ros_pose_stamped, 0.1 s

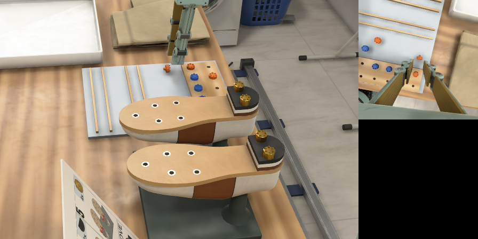R 545 -474 931, 11 0 -99, 7 -100 1, 33. Base. Camera 818 810 1737, -17 -77 -62, -98 18 5
pose: {position: {x: 0.5449, y: -0.4743, z: 0.9315}, orientation: {x: 0.998, y: 0.033, z: 0.054, w: 0.001}}
gripper: {position: 0.0330}
base: {forward: 0.0000, left: 0.0000, turn_left: 0.000}

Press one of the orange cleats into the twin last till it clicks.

pose: {position: {x: 0.5438, y: -0.4749, z: 0.9308}, orientation: {x: 0.998, y: 0.029, z: 0.060, w: -0.002}}
base: {forward: -0.0001, left: 0.0001, turn_left: 0.000}
